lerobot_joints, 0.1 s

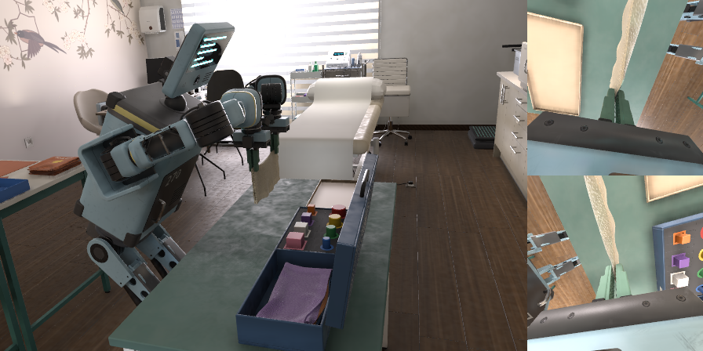R joints 141 14 -91 109 -69 87 7, 377 8 213, 0 0 -100, 100 -4 0, 6. L joints 144 54 -96 127 -69 93 -20, 386 221 212, -1 0 -100, -100 4 1, 4. Torso joints 375. Base. Camera 843 -1314 654, -30 90 -32, 95 29 -7
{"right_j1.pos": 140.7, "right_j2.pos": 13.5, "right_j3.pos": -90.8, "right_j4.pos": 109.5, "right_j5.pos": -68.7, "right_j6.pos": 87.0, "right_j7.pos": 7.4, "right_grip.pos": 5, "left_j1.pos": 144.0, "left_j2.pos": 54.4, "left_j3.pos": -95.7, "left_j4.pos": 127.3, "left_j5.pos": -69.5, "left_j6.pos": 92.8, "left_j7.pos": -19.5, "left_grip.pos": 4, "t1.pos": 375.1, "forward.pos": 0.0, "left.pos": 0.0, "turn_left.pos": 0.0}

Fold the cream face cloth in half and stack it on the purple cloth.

{"right_j1.pos": 140.7, "right_j2.pos": 13.5, "right_j3.pos": -90.8, "right_j4.pos": 109.5, "right_j5.pos": -68.7, "right_j6.pos": 87.1, "right_j7.pos": 7.4, "right_grip.pos": 7, "left_j1.pos": 144.0, "left_j2.pos": 54.3, "left_j3.pos": -95.7, "left_j4.pos": 127.2, "left_j5.pos": -69.4, "left_j6.pos": 92.9, "left_j7.pos": -19.5, "left_grip.pos": 0, "t1.pos": 375.1, "forward.pos": 0.0, "left.pos": -35.1, "turn_left.pos": -0.1}
